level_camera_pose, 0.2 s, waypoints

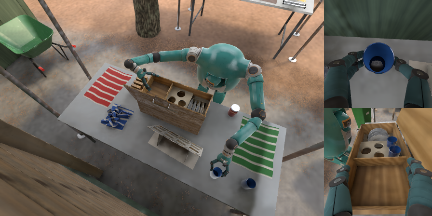R -105 1073 842, 77 53 -36, -42 -1 -91, 126, tips 0 -75 146, 12 74 147, -12 74 147. L 344 1251 191, -30 74 -60, -90 0 44, 57, tips 0 39 145, 12 -35 147, -12 -35 146. Base. Camera 1382, -3 87 49, 100 3 0
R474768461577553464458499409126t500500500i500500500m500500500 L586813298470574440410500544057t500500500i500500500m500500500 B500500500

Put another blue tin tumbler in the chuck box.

Ri500501500 L594797319471574440410500543043t500482496i500515497m500516497
